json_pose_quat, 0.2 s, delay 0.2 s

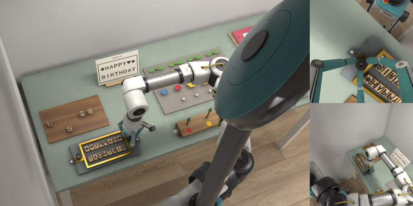R 436 -81 40, 0 0 -100, 7 100 0, 23, tips 0 -18 199, 15 10 199, -17 7 199. Base. Camera -88 420 1572, 34 -39 -86, -61 -79 11
{"arm": {"position": [0.436, -0.081, 0.040], "rotation": [0.002, -0.033, -0.999, 0.000], "gripper": 0.023, "thumb": [0.000, -0.018, 0.199], "index": [0.015, 0.010, 0.199], "middle": [-0.017, 0.007, 0.199]}, "base": [0.000, 0.000, 0.000]}

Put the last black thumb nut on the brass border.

{"arm": {"position": [0.436, -0.081, 0.042], "rotation": [0.003, 0.410, -0.912, 0.000], "gripper": 0.035, "thumb": [0.000, -0.025, 0.199], "index": [0.021, 0.014, 0.199], "middle": [-0.023, 0.013, 0.199]}}
